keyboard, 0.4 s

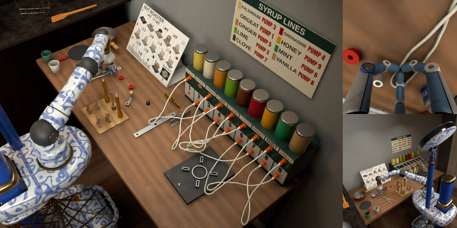R -360 1323 1458, 0 100 0, -69 0 73, 7, tips 0 -11 134, 10 6 134, -10 6 134. Base. Camera 1324, 0 76 65, 100 0 0

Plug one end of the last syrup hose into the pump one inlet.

> x7 thumb 0 1 -1 index 0 -1 -1 middle 2 0 -1
